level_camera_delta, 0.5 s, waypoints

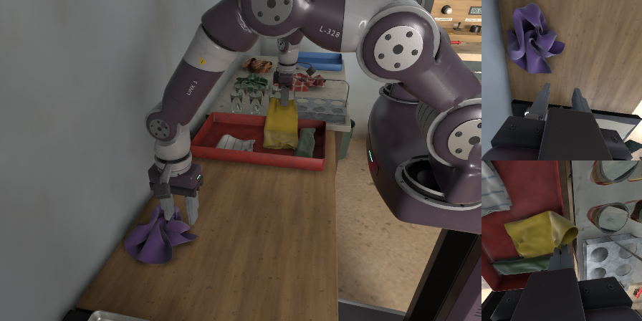R 158 517 1192, 0 100 4, 17 -4 98, 3. L -135 488 541, -1 100 0, 97 1 -26, 44. Base. Camera 1419, -1 55 84, 100 2 0

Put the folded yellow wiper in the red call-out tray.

R491543424514497496497 L500500500500500500500 B500500500
